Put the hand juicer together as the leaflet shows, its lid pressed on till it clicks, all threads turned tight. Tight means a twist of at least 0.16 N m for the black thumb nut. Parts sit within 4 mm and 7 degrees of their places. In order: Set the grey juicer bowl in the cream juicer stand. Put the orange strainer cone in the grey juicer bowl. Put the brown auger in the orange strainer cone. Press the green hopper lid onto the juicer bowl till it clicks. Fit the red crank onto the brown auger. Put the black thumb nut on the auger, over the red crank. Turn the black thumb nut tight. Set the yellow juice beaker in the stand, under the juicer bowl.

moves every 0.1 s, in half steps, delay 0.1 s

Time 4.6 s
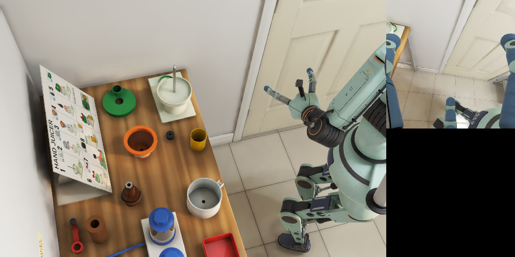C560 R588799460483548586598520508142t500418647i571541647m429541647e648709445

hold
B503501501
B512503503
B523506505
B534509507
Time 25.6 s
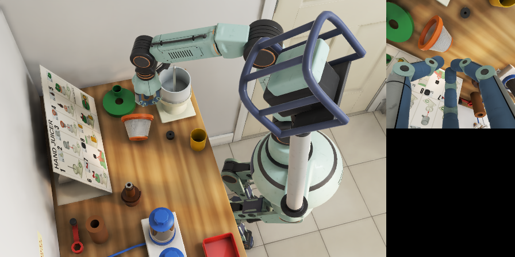C560 R474828468499600500530500405007t500481647i507504647m494503647e555739455

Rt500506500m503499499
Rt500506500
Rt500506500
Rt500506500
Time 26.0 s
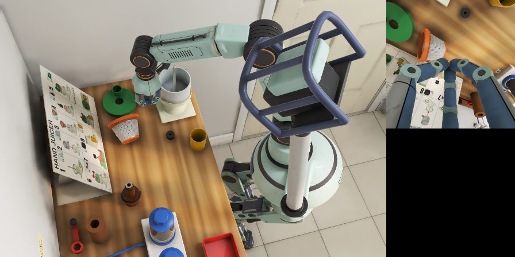C560 R474828468499600500530500405001t500489647i506503648m493503648e555739455

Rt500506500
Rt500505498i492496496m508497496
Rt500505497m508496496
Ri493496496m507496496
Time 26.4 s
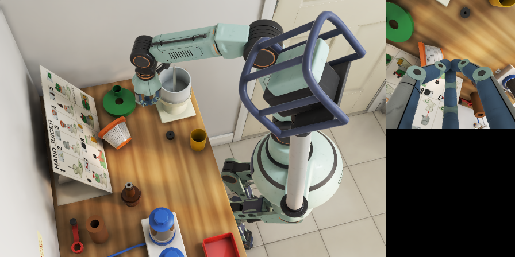C560 R474828468499600500530500405000t500492648i506504648m494503648e555739455

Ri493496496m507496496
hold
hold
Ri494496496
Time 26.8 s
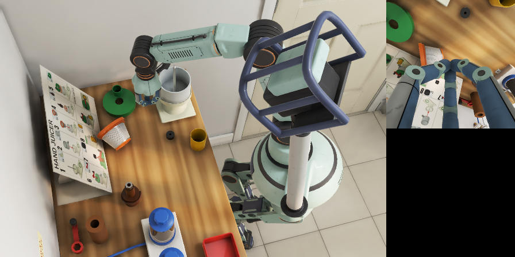C560 R474828468499600500530500405000t500492647i506503648m494503648e555739455

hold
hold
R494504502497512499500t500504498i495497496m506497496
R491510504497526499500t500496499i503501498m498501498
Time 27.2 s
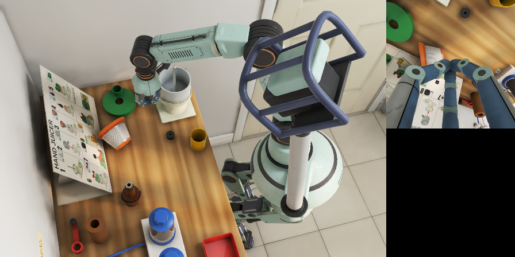C560 R473829468499600499529500404000t500492647i506503648m494503648e555739455

R486514508497540497500t500483500i516509500m484509500
R484516509496554495500t500479500i522513500m479512500
R484518509495560493500t500481500i520512500m480512500
R484516509495562493500i511507500
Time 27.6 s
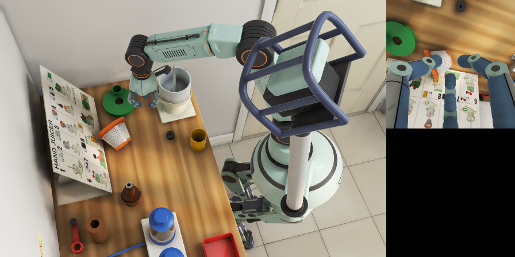C560 R470832470502600496490496401040t500471647i525514647m476513647e549742457

R485514506495562493500
R485514506495562493500t500498500i501501500m498501500
R486514508496560491500
R488514507498562490500
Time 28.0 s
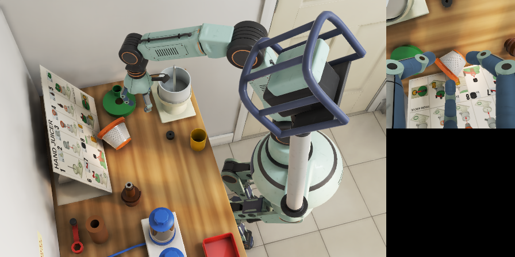C560 R467835471504600491450494414051t500467647i529517647m471516647e545744459

R487514505498562490500
R487512505497562488500
R490512506497560488500
R490512506499562487500
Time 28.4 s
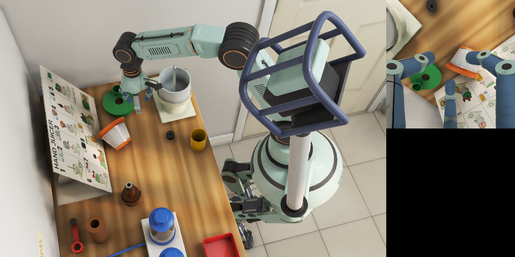C560 R464838472508599486413500451051t500466647i529517647m471516647e539748461

R489512504499562487500
R489512504498560486500
R490512506500562485500
R490512506500562485500
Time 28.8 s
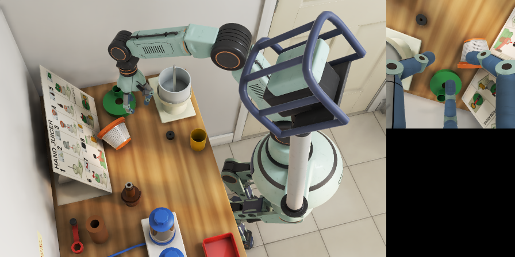C560 R462841473511598481401510496051t500466647i529517647m471516647e535752464

R489512504500560485500
R489512504501558482500
R489512504501560482500
R491512506503560481500
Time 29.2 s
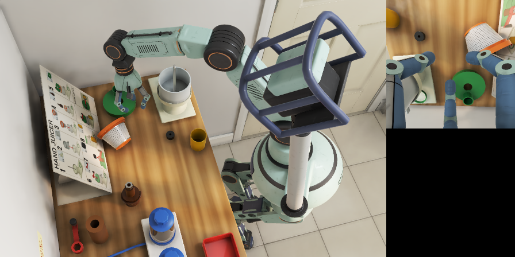C560 R460843474514596476411523540051t500466647i529517647m471516647e530756466

R491514506503560480500
R489512504503560480500
R491514504504558479500
R491512506504558479500
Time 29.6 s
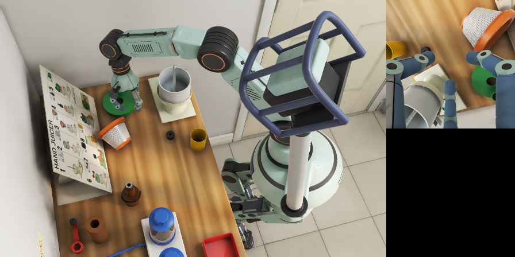C560 R458846475517595472437532571051t500466647i529517647m471516647e527760468

R490512506504558479500
R490514506505560476500
R491514504505558476500
R491514504505556476500
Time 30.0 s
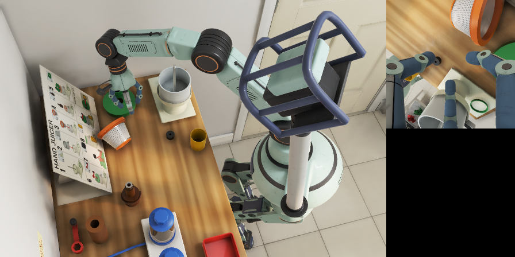C560 R456849476520592467486536592051t500466647i529517647m471516647e522766471

R491514504507556474500
R489516504507556474500
R489516504507558474500
R490516506507556474500
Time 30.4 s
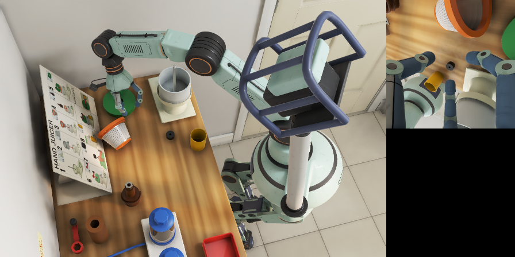C560 R454852477522590463527531591051t500466647i529517647m471516647e519771472

R490518506508556473500
R490518506510554472500
R489520504510554470500
R487524505510556470500
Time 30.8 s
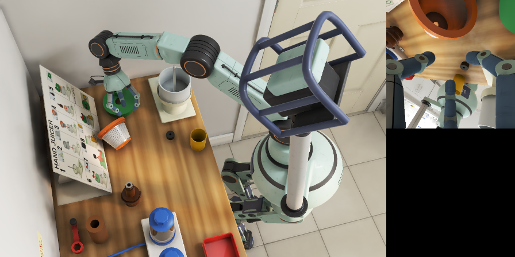C560 R451855478525588459567515572051t500466647i529517647m471516647e515777475

R485528506510552470500
R486534508508546473500
R483552507505528485500
R485564506
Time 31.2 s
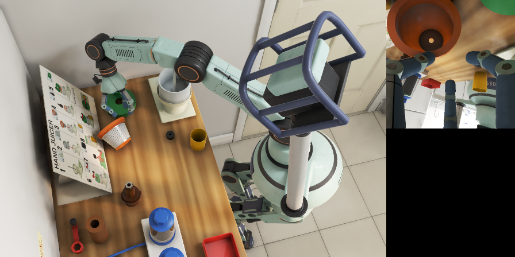C560 R448862480527585455590494543051t500466647i529517647m471516647e511787478

R491556504
R496538501500500500500
R500518500
hold
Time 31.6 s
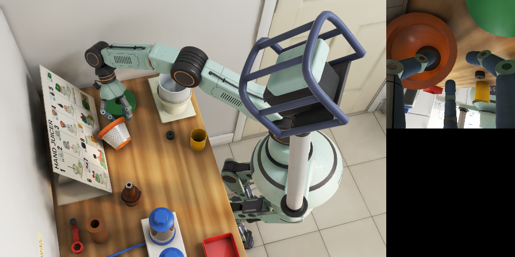C560 R447873480527585455591494542051t500466647i529517647m471516647e508795479

R500500500
hold
R502502499
R508508488500498500500
R516514474503496501500
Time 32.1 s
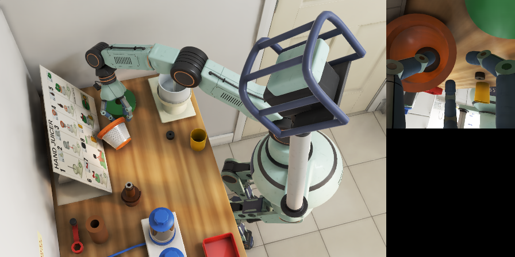C560 R447874479527585455590494542051t500466647i529517647m471516647e508794479

R518518465
R517518463
R516516470
R513512478
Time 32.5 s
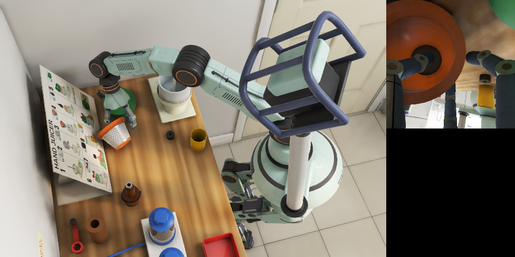C560 R451878473527586456590494543051t500466647i529517647m471516647e509789476

R506506489
R501502497
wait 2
R500500500t500505500i495497500m505498500
hold
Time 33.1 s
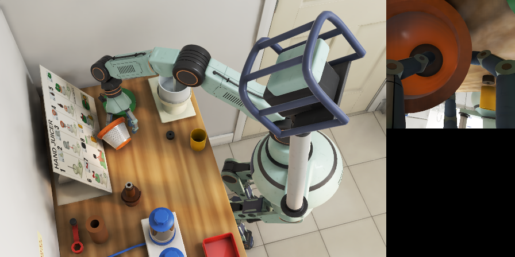C560 R452879470527586456590494543051t500466647i529517647m471516647e509787474

Rt500505500m505498500
Rt500505500i495497500m504497500
Rt500505500i495497500m504497500
Rt500505500i495497500m504497500
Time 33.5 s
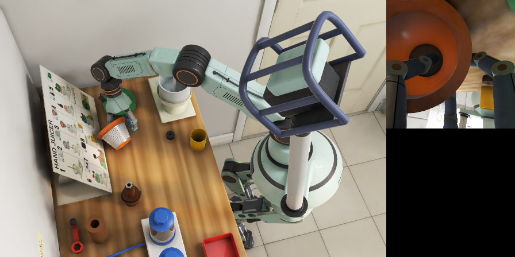C560 R452879470527586456590494543039t500473647i524513647m476514647e509787474

Rt500505500i495497500m505498500
Rt500505500i495497500m505498500
Rt500505500i495497500m505498500
Rt500505500i495497500m505497500
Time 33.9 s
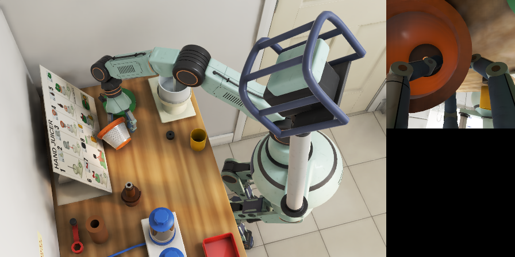C560 R452879470527586456590494543024t500480647i517510647m482511647e509787474

Rt500505500i495497500m504497500
Rt500505500i495497500m505497500
Rt500505500i495497500m505497500
Rt500505500i495497500m505497500
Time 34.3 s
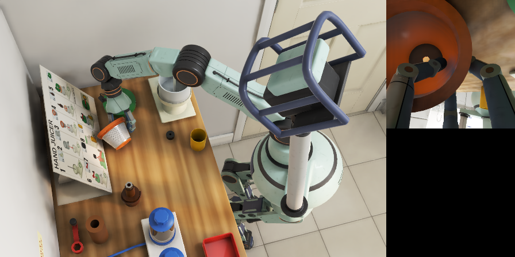C560 R452879470527586456590494543011t500486647i511506647m487507647e509787474

Rt500505500i495497500m505497500
Rt500501500m505497500
Ri499499499m505497500
Rt500509495i489493493m510494494
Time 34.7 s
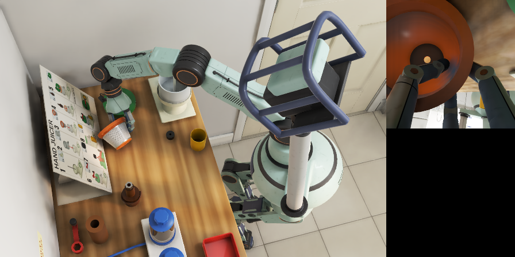C560 R452879470527586456590494543004t500489648i508505648m492505648e509787474

Rt500518490i480488485m518489486
Rt500524485i474484478m523486479
Ri476485480m521486481
Rt500522487m522486481
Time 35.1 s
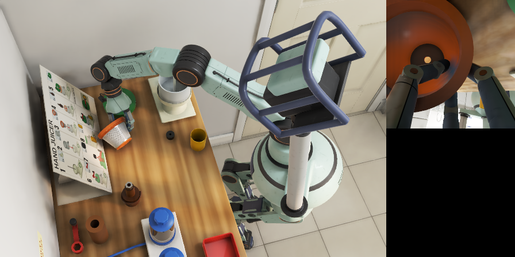C560 R452879470527586456590494543000t500491646i505504646m496504645e509787474

Rt500521487i475485480
hold
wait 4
R500494500
R500488500
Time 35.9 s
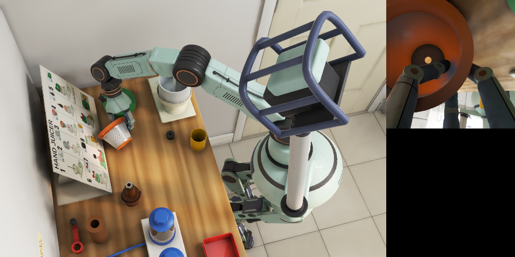C560 R452879470527586456590494543000t500492646i504504646m496504645e509787474

R500486500
R500486500
R500486500
R500484500
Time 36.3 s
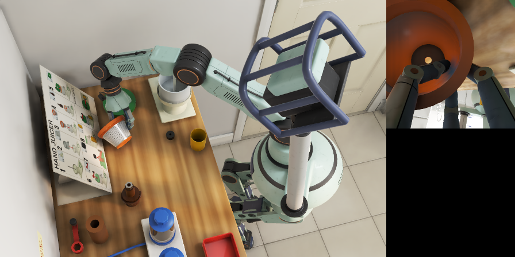C560 R452875470527586456590494543000t500492646i504504646m497504645e510786474

R500484500
R500486500
R500486500
R500488500t500520488
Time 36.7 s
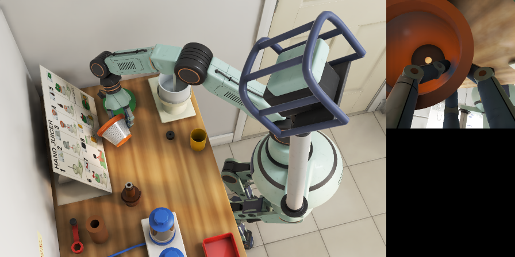C560 R452872470527586456590494543000t500492646i504504646m497504645e511784474

hold
R500498500
hold
hold
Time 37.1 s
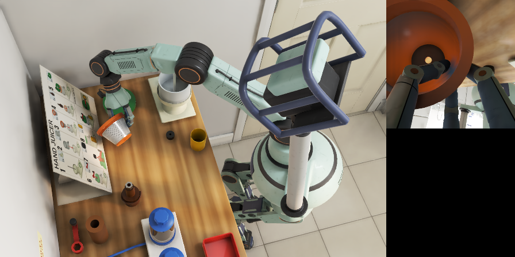C560 R452871470527586456590494543000t500491646i504504646m497504645e511784474

R499494498496494506500
R500490496492484512500
R502494495489474520500
R501500493484468526500
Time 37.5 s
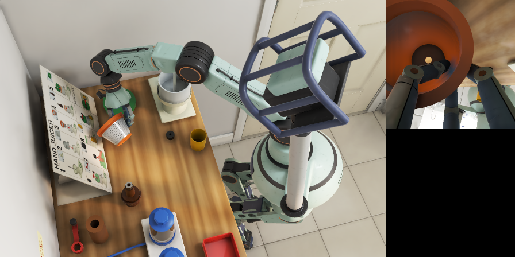C560 R452870470525585455584504553000t500491646i504504646m497504645e512782474

R501504493483466528500
R500506494485464532500
R501504493485462532500
R502504495485462532500
